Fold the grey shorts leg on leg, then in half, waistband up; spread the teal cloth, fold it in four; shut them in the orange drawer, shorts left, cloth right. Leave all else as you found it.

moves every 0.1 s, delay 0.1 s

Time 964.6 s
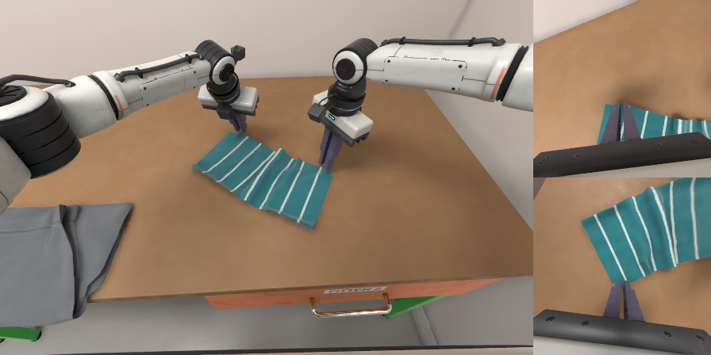C553 R538624356500600500446500584008e589536304 L483624391509592538597500477007e433549305 E499553

R498513492500500499500 L497512502
R499512493 L498511501
R499509494 L499508501
L499504501
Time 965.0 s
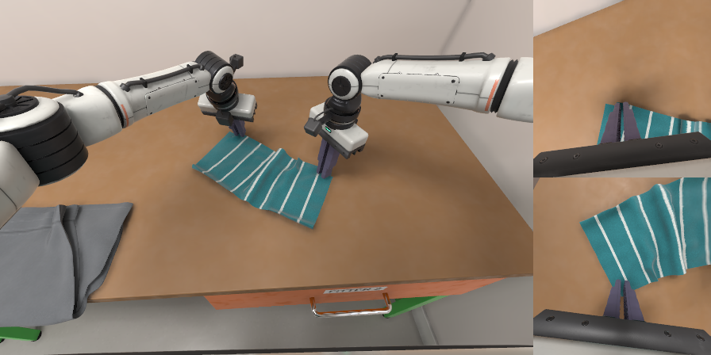C553 R537629353500600500446500584008e589539304 L482628391509592538597500477007e434552304 E499553

R500501499
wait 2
R500501500 L500501500
hold
L501502500
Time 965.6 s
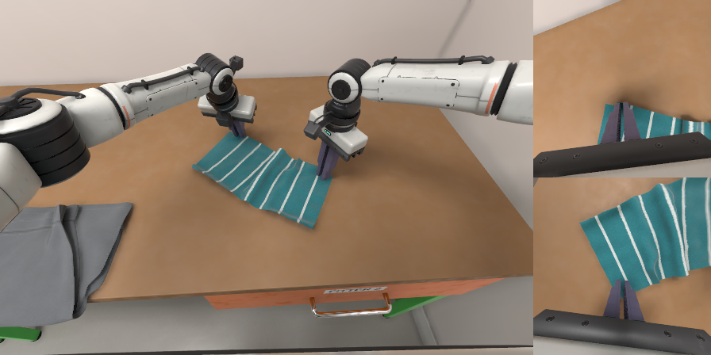C553 R537630353500600500446500584008e589539303 L481629392509592538597500477007e435552304 E499553

L500502500
R500501500 L500502500
L500502500
L500502500
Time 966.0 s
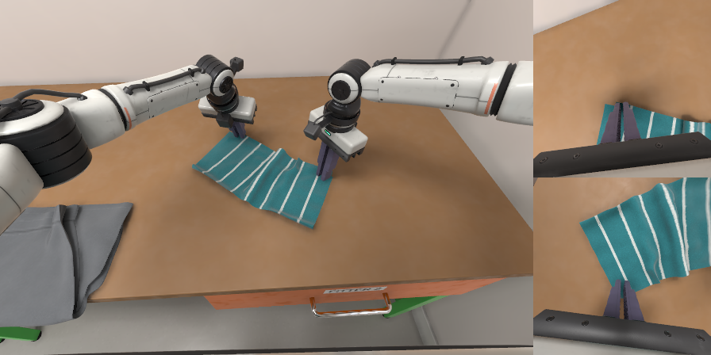C553 R537630353500600500446500584008e589539304 L481630391509592538597500477007e435553304 E499553

L500502500
R500501500 L500502500
hold
L500502500
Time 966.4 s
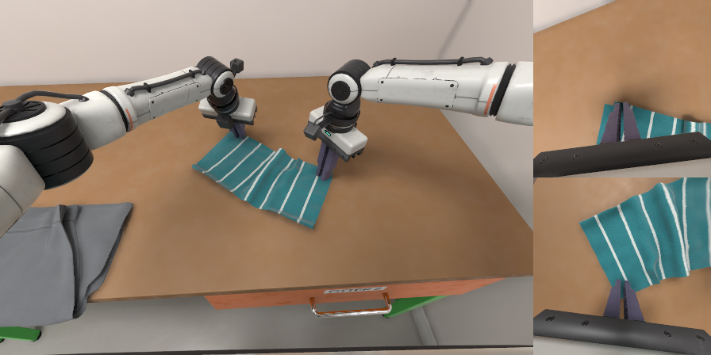C553 R537631353500600500446500584008e589540304 L481631392509592538597500477007e435553304 E499553

hold
R500501500
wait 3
R501500500 L499502500
R502501499 L498502501
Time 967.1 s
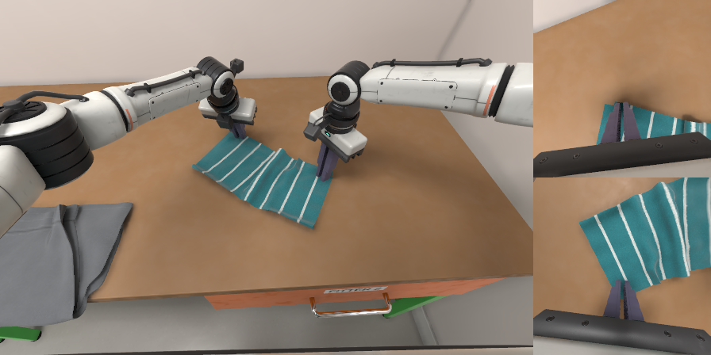C553 R537631353500600500446500584008e589540304 L481631392509592538597500477007e435553304 E499553

R503501497 L497501501
R504501496 L496502501500500501500
R506501496 L495502502
R507501496 L494502503
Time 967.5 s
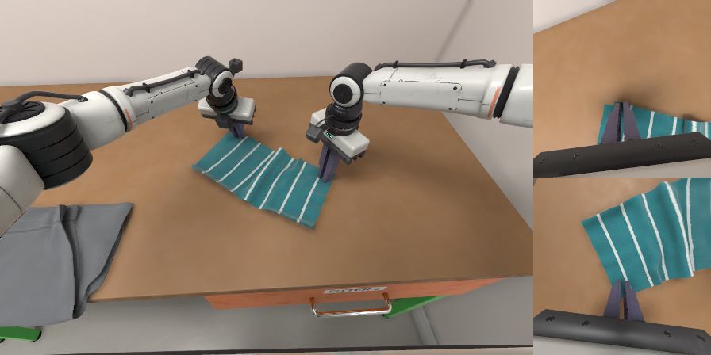C553 R538631352500600500446500584008e591540303 L481631392509592538597500477007e435553304 E499553

R507501495 L493502503
R506501495 L492501503
R505501496 L492502503
R504501497 L492502504
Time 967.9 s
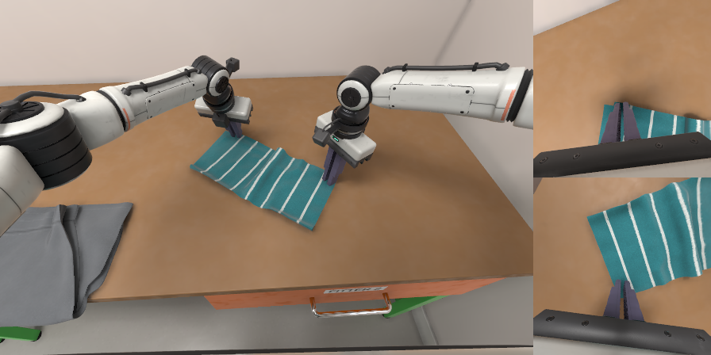C553 R541631350500600500446500584008e594540302 L478631393509592538597501477007e435553304 E499553

L491502504
L491502504
R500502500 L490502504
L491502503
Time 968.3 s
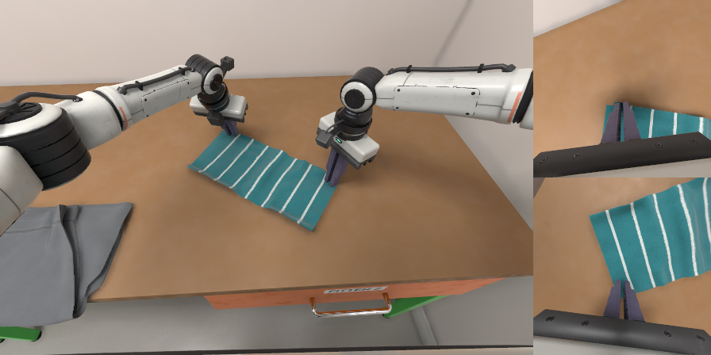C553 R543632349500600500446500584008e595539301 L475631395509592538597500477007e434554304 E499553

R500501500 L492502503
L492502503
L493502503
L493502503
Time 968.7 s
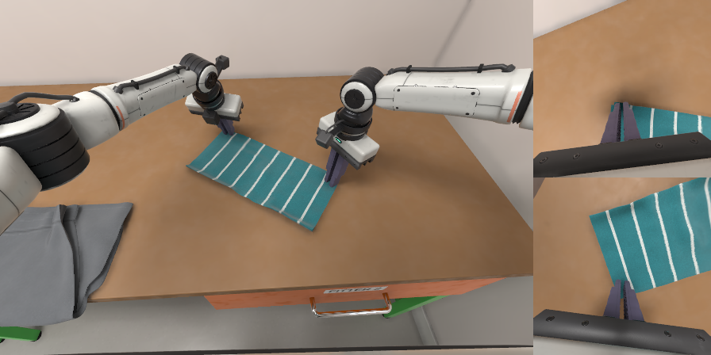C553 R543632349500600500446500584008e595540301 L473631396509592538597500477006e434554304 E499553

L494502503
R500502500 L495503502
L496503502
L496503501
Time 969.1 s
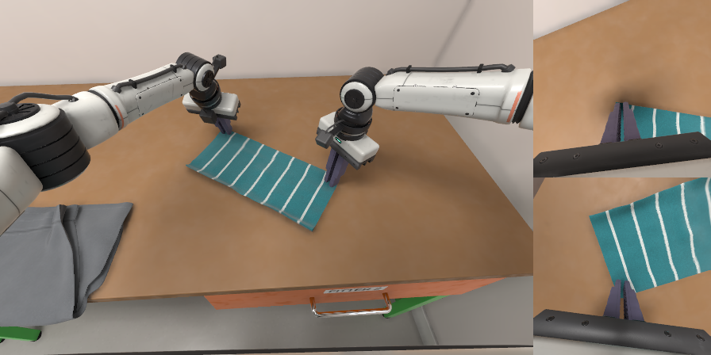C553 R542632349500600500446500584008e595540301 L471631397509592538597500477006e434554304 E499553

hold
hold
hold
R501489500499500500503 L497491500500500500504
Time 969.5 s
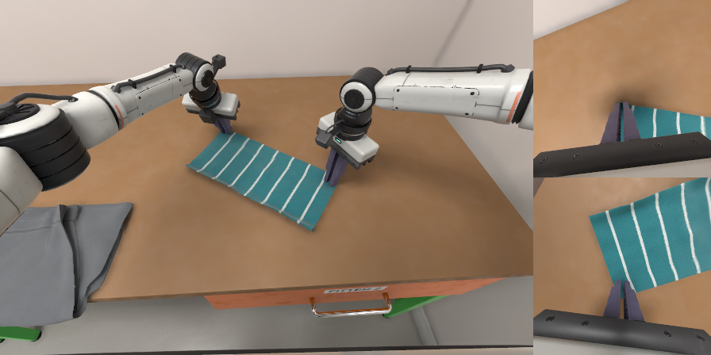C553 R542632349500600500446500584008e595540301 L471631397509592538597500477006e434554304 E499553

R501477500499500500507 L497480499500500500508
R500473501 L499475498500500500500
R499478501500499500509 L501479494499501500517
R497484503500497500500 L502484489500503500500
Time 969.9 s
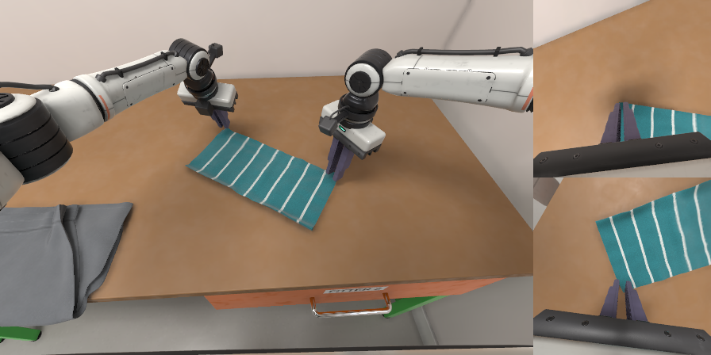C553 R543623349500600500446501584023e596536301 L470623396509592538597500477017e430551304 E499553

R493487505500494500512 L502488480500504500511
R487489509500493500500 L503490468500506500500e465493492
R483490513500492500512 L505491458500507500512e461490489
R478492515500491500500 L507493452500507499500
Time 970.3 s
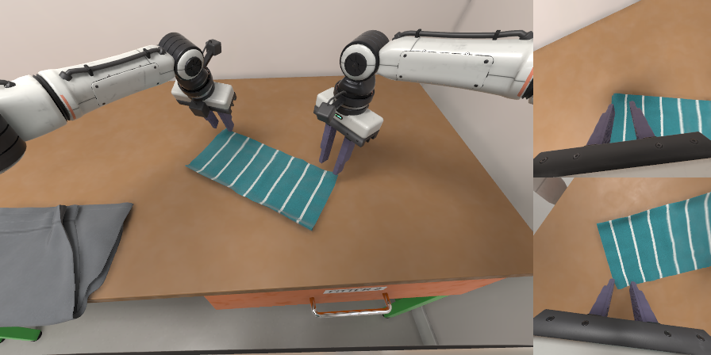C553 R540618351500600500440500580036e594534302 L471618387511592538596501471035e418548302 E499553

R474495517500491500507 L510495448500507499507
R470498519501490499500e465500510 L516497451500507500500
R466501519502489499504e459500510 L521501454500506500504
R460504520503489498500 L526504457500505500500
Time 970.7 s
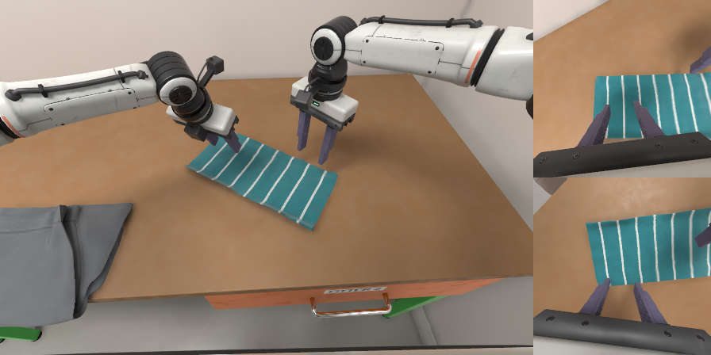C553 R529616358501600499429501570055e581535306 L475616366515591538592501461054e405546296 E499553

R456506521504489498504 L529506460499505499504
R460508519504489498500 L527507467499505499500
R468510515504489498500 L522509474500504500500
R480512510503491499500 L514510484500503500500
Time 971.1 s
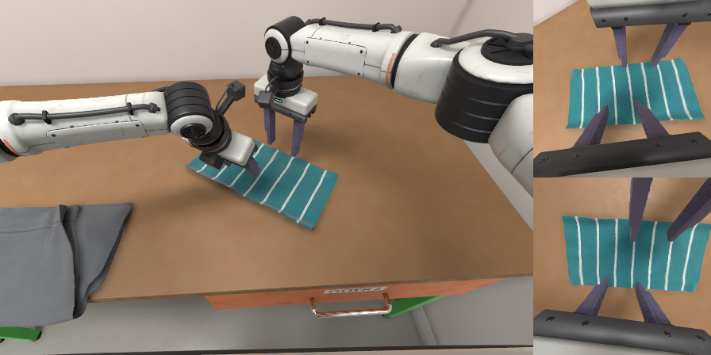C553 R509618367504600504417501556063e558538309 L488618348519591537589500454062e405548296 E499553

R490514506503494499500 L507512492500503500500
R497519504502497499500 L503519497e501507499
R499523501 L501523499500501500503e502509499
R500516500 L500516500e501507499
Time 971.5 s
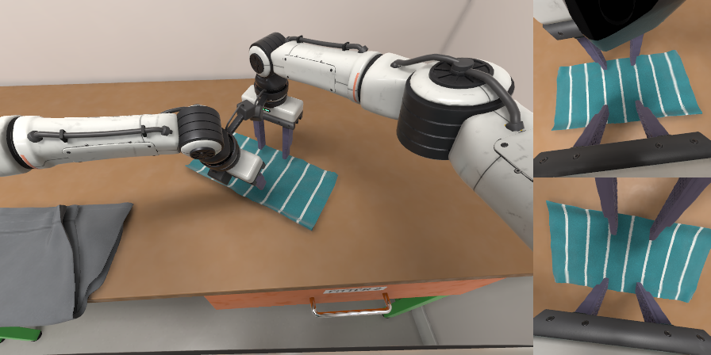C553 R505626369505600507413501549063e549543307 L491625345520591537587501451062e407551297 E499553

R500506500 L500506500e499503499
hold
hold
hold
hold
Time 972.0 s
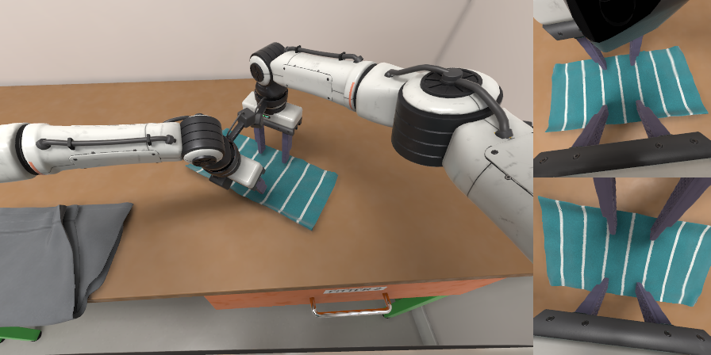C553 R505629369505600507413501549063e548545307 L491628345520591537587501451065e407553296 E499553

R499502500 L500502500
R499505501 L501505500
R498507501 L501507500
R498507501 L501508500
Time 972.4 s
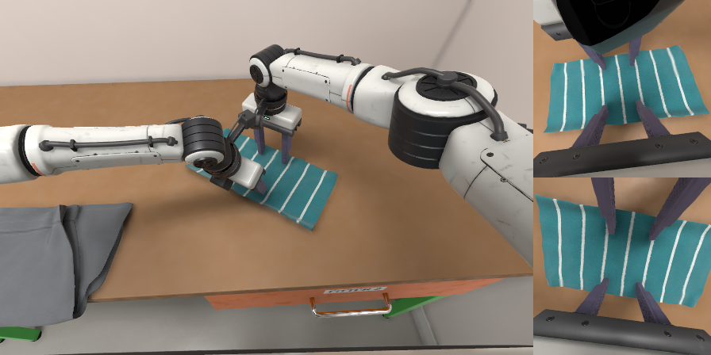C553 R505629369505600507413501549063e547546307 L491629345520591537587501451065e407553296 E499553

R498507501 L500507499
R499506500 L500506499
R500505500500500500503 L500505500500500500497
L500506500
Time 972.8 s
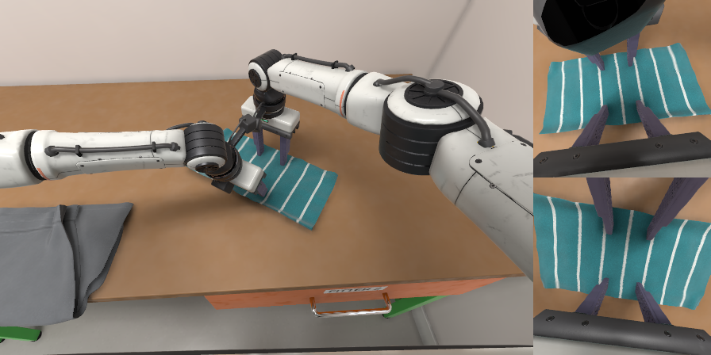C553 R504632370505600507413500549063e545548306 L491631345520590537587501451064e408555296 E499553

L499506500499500500500
L499505500499500500496
L499505500499499501510
L499505500499499501503
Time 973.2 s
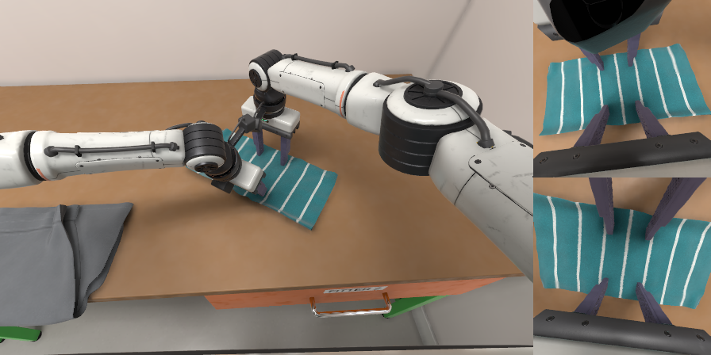C553 R504632370504600507413500549064e544548306 L491631345521590537587500451061e407555296 E499553

hold
L499505500
hold
hold
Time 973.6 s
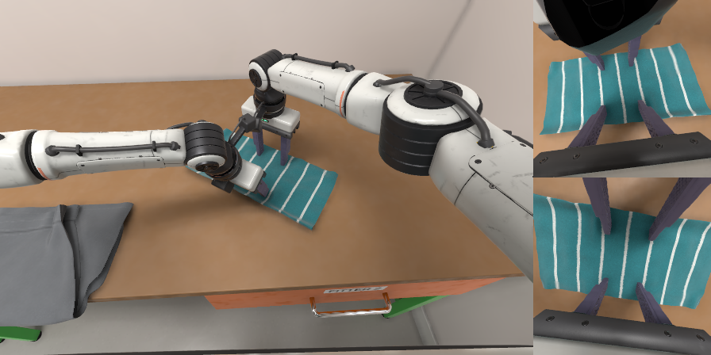C553 R504632370504600507413500549064e544548306 L491631345520591537588500452073e408555296 E499553

hold
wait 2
R500505500500500500492 L499505499500500500492
hold
hold
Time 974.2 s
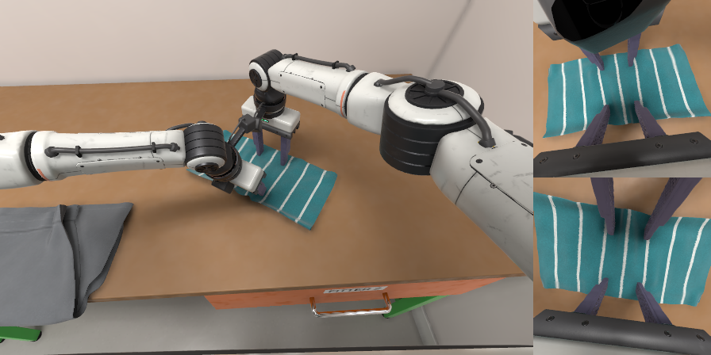C553 R504632370504600507413500549065e545548306 L491631345521590538588500452056e408555296 E499553

L499505500499500501500
hold
R501504499
R501505499500500499496 L499505500499500501496
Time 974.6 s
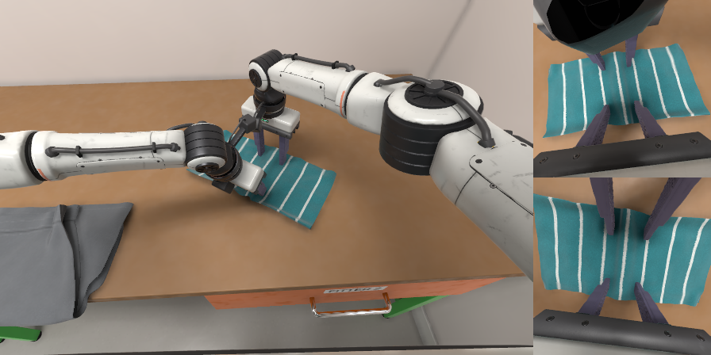C553 R504632370504600507413500549057e545548306 L491631345521590538588500452056e408555296 E499553

hold
hold
R501505500499500500500
hold
